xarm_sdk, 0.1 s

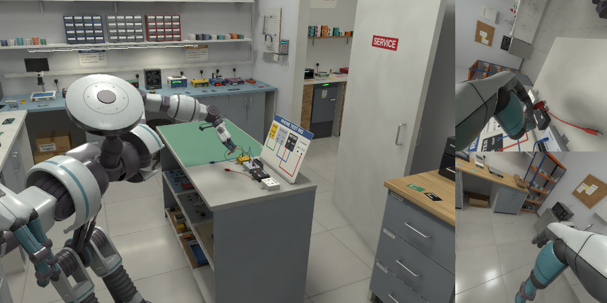R 387 -557 1402, 0 0 -100, 100 0 0, 119, tips 21 -14 152, 30 130 154, 6 130 155. L 216 862 1063, 44 35 -83, -61 79 1, 0, tips 23 -47 134, 28 -64 136, 9 -56 79. Base. Camera 936 -882 1825, -37 85 -38, 92 40 0
right.set_servo_cartesian([386.5, -557.4, 1401.7, 179.9, -0.2, 90.1])
right.set_gripper_position(850)
right.move_thumb(21.3, -13.6, 151.9)
right.move_index(29.9, 129.6, 153.6)
right.move_middle(5.7, 130.3, 154.5)
left.set_servo_cartesian([215.9, 862.1, 1062.7, 179.5, 34.2, -142.6])
left.set_gripper_position(0)
left.move_thumb(23.0, -46.7, 133.6)
left.move_index(27.8, -64.2, 135.7)
left.move_middle(9.1, -55.7, 78.5)
base.move(0.0, 0.0, 0.0)

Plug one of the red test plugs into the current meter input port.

right.set_servo_cartesian([386.5, -556.8, 1402.3, 179.9, -0.2, 90.1])
left.set_servo_cartesian([232.2, 866.4, 1069.5, 180.1, 41.0, -130.2])
left.move_thumb(26.4, -59.1, 127.5)
left.move_index(30.1, -53.0, 128.4)
base.move(0.0, 0.1, 0.0)
